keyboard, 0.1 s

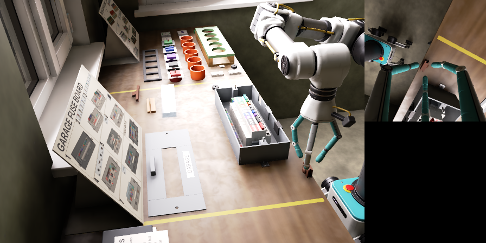R 313 614 693, 0 100 0, -100 0 -5, 40, tips 0 -26 200, 23 13 200, -23 13 199. Base. Camera 666, -3 56 83, 100 6 0

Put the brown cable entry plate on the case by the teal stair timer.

> f8 x1
